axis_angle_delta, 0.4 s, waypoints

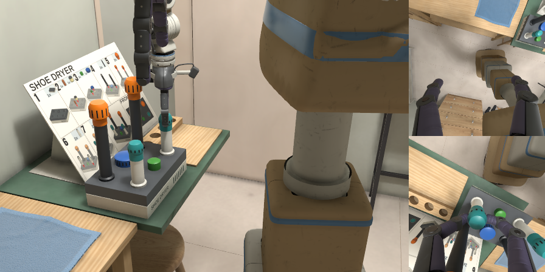R 335 -298 170, 1 0 -100, -13 99 0, 28, tips 0 -22 143, 0 22 144. L 265 224 502, 0 0 -100, 0 -100 0, 126, tips 0 75 146, 0 -74 147. Base. Camera 169 769 666, 5 -89 -45, -100 -6 -1

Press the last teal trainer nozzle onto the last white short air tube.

right position: 0.1 -0.1 -0.1; rotation: -0.13 0.99 -0.02 0.1; gripper: 1.3; thumb: 0.0 4.3 -2.7; index: 0.0 -5.8 -4.6
left position: 0.2 -0.2 0.0; rotation: 0.75 0.62 0.23 0.1
base: 0.0 0.0 0.0
